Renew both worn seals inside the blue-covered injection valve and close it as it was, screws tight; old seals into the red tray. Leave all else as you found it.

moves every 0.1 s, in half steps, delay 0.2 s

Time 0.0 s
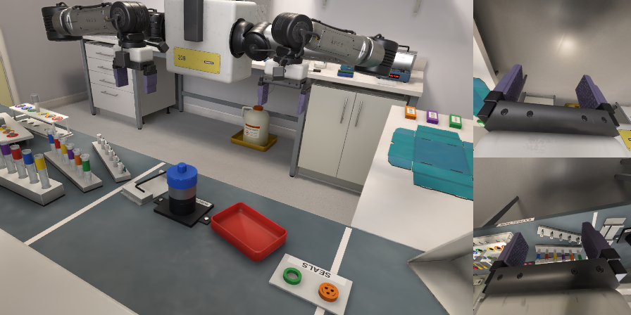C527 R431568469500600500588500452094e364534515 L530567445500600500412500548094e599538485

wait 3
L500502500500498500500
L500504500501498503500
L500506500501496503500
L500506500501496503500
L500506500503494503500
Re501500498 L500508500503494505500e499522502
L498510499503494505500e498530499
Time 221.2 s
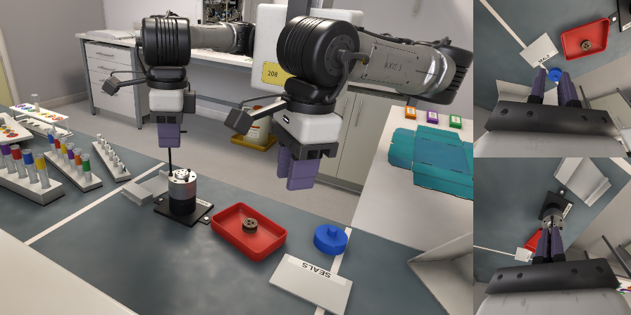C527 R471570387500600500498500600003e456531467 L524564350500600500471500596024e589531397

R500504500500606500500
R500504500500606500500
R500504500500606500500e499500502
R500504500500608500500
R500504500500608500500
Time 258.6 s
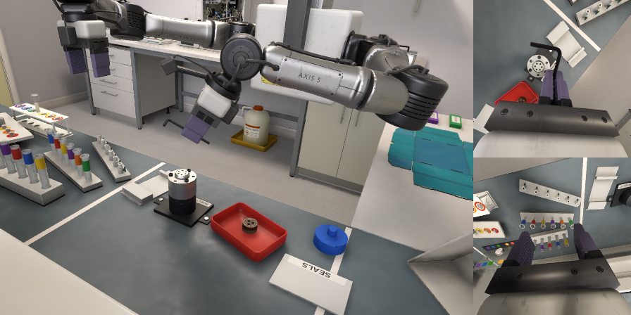C527 R414552437504600498588496453070e414529516 L478569395452588499498500600003e581542399

L470522520504464480500
L470524522504466480500
L469526524506466483500
L469528524508466484500
L469532524510466482500
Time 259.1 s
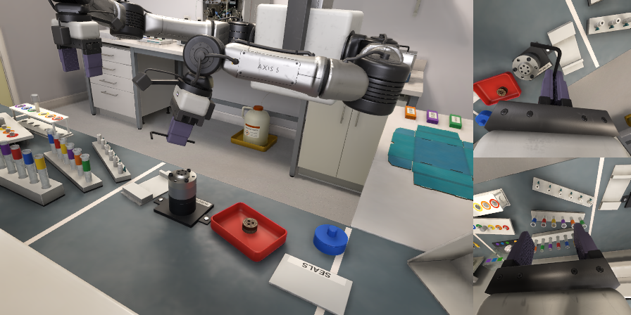C527 R410552440500600500588500453070e413529518 L470575400471595490467500594003e565539404

L469534524510466482500
L468538525509466484500
L468546525511466485500
L468556525513466487500
L474568523510470489500
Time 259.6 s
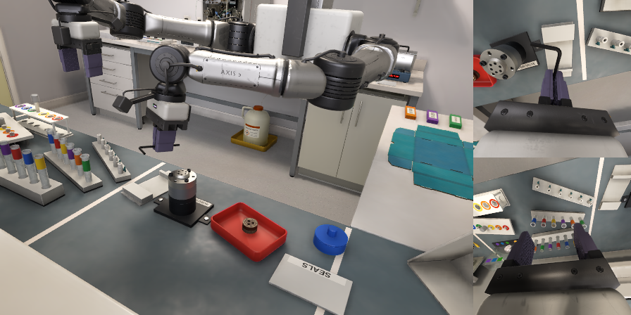C527 R410552440500600500588500453070e413529518 L462584407489599492439500579003e548541413

L479578518507478492500
L488570511506486496500
L494552504e484522516
L498534499502498501500
L499520497
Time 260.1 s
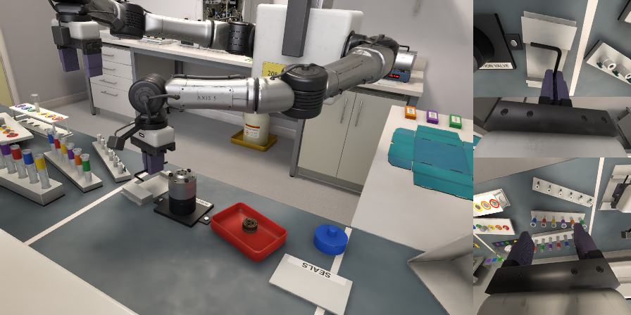C527 R410552440500600500588500453070e413529518 L456601412500600499422501563003e536551424

L500510500
hold
L500500500
hold
L500500500500500500515
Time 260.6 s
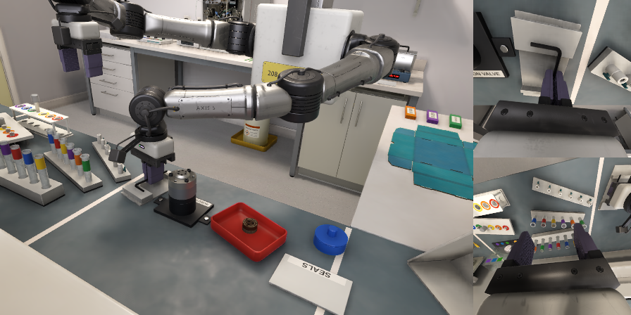C527 R410552440500600500588500453070e413529518 L455607412500600500422500562003e536553425

L500500500
hold
hold
hold
hold
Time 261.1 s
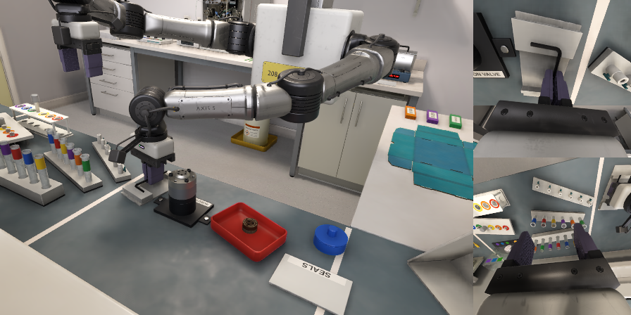C527 R410552440500600500588500453070e413529518 L455607412500600500422500562008e536553425

hold
hold
L500486500
L502468501500500500514
L508442494
L521424488500498500500
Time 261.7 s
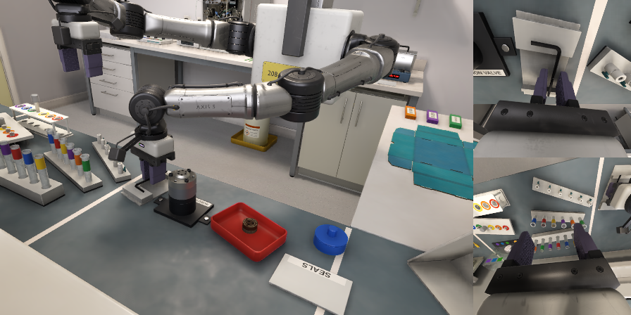C527 R410552440500600500588500453070e413529518 L455605412500600500422500562018e536552425

L543420478
L564428471501496498500e562460445
L582444462501496498500e579468440
L590456458500494500500e589480441
L594470457500494500500e591486446
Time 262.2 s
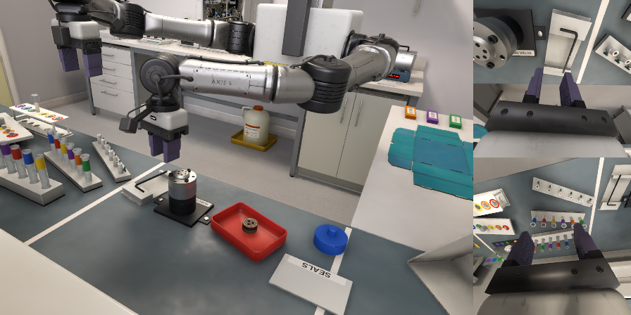C527 R410552440500600500588500453070e413529518 L466586407500600500420500560032e545543416

L597476456
L597486454503496499500
L597490454503494499500
L599496455501494498500
L599498455500494500500
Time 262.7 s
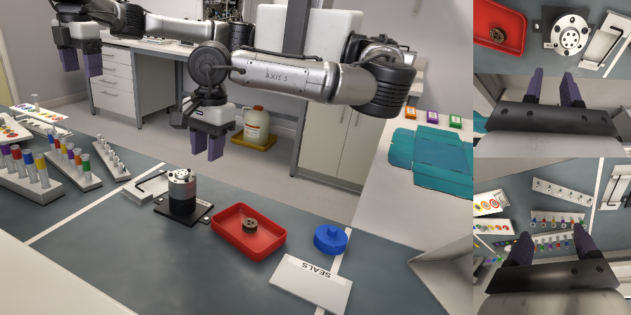C527 R410552440500600500588500453070e413529518 L490579395500600500418500557032e569540402

L597502454500494500500e596500483
L597506454500494500500e592498488
L597510454501494498500e590502494
L597514454501494498500e591504498
Re500496500 L597518456500496500500
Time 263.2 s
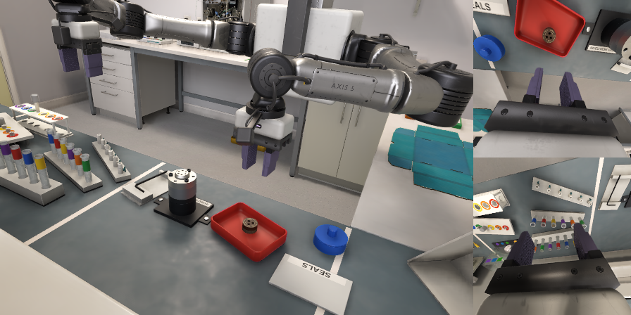C527 R410552440500600500588500453070e413529518 L516580383500600500415500552032e594540396

L597522456500496500500
L592526457500496500500
L585536460501496498500
L566540471500496500500
L545542479500496500500
